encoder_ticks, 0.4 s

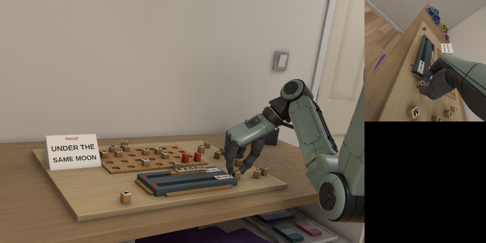R joints 28 4 120 41 -110 -83, 487 -76 47, 24 -9 -97, 36 93 0, 3, tips 20 41 148, 21 74 150, 8 53 82, -14 49 73. Torso joints 661. Camera -211 729 398, 75 -62 -22, -61 -78 12
2370,2096,3417,2517,801,1106,3,20,41,148,21,74,150,8,53,82,-14,49,73,661

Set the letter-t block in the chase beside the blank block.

2350,2098,3493,2455,850,1296,0,21,50,145,22,65,147,8,53,77,-14,51,68,661
